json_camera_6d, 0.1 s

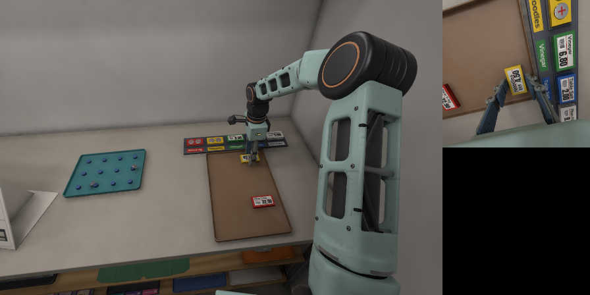R 117 31 835, 0 71 70, -13 -70 70, 47. Base. Camera 639, 0 -71 -70
{"arm": {"position": [0.117, 0.031, 0.835], "rotation": [-0.992, 0.091, -0.093, -0.130, -0.699, 0.704], "gripper": 0.047}, "base": [0.000, 0.000, 0.000]}

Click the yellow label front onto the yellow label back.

{"arm": {"position": [0.117, 0.032, 0.835], "rotation": [-0.992, 0.091, -0.093, -0.130, -0.699, 0.703], "gripper": 0.030}, "base": [0.000, 0.000, 0.000]}
